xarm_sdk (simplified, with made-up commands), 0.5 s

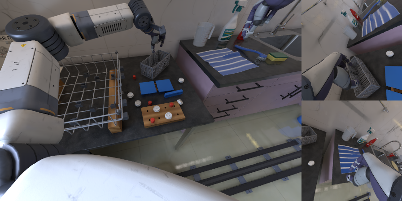R 676 -215 348, 0 0 -100, 100 -2 0, 5, tips 15 33 124, 15 61 125, 6 44 74, -10 40 66, -21 39 59. L 709 150 232, 22 8 -97, -88 45 -17, 33, tips 15 -14 125, 15 -80 125, 7 -43 74, -10 -40 66, -21 -39 59. Base. Camera 123 18 512, 59 18 -79, 28 -96 0
right.set_servo_cartesian([676.4, -214.7, 348.4, 179.9, -0.3, 88.9])
right.set_gripper_position(41)
right.move_thumb(15.1, 32.5, 124.1)
right.move_index(15.5, 60.8, 125.3)
right.move_middle(6.5, 43.6, 74.2)
right.move_ring(-9.7, 40.1, 66.1)
right.move_little(-21.3, 39.3, 59.3)
left.set_servo_cartesian([709.4, 150.2, 232.2, -170.3, 9.8, -115.8])
left.set_gripper_position(294)
left.move_thumb(14.7, -13.5, 124.6)
left.move_index(15.0, -80.3, 125.1)
left.move_middle(6.7, -43.2, 73.8)
left.move_ring(-9.7, -40.3, 65.9)
left.move_little(-21.4, -39.4, 59.2)
base.move(0.0, 0.0, 0.0)

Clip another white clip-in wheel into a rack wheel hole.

right.set_servo_cartesian([675.5, -211.5, 349.8, 179.8, 0.1, 88.9])
right.move_thumb(14.6, 32.7, 124.8)
right.move_index(15.1, 61.3, 125.4)
right.move_middle(6.4, 43.5, 74.2)
right.move_ring(-9.8, 40.2, 65.9)
right.move_little(-21.1, 39.2, 59.7)
left.set_servo_cartesian([708.6, 153.2, 232.5, -170.0, 9.6, -115.7])
left.set_gripper_position(296)
left.move_thumb(14.5, -13.3, 124.6)
left.move_index(15.0, -80.4, 125.1)
left.move_middle(6.7, -43.2, 73.9)
left.move_ring(-9.7, -40.3, 66.1)
left.move_little(-21.3, -38.7, 59.1)
base.move(7.1, -12.3, -2.1)
